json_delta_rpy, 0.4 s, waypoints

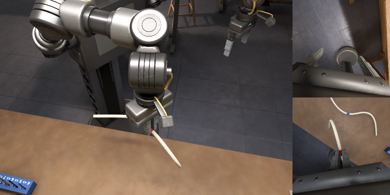R 613 -244 1131, 0 0 -100, -7 -100 0, 8. L 551 276 1097, 0 0 -100, 0 -100 0, 110. Camera 871 -469 1652, -50 42 -76, 67 74 -3

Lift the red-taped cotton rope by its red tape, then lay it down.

{"right": {"position": {"x": 0.5, "y": -0.1, "z": 3.7}, "rotation": {"roll": -0.1, "pitch": 0.1, "yaw": 0.0}, "grip": 0.00}, "left": {"position": {"x": 0.3, "y": -0.2, "z": -0.1}, "rotation": {"roll": 0.0, "pitch": 0.0, "yaw": 0.1}}}
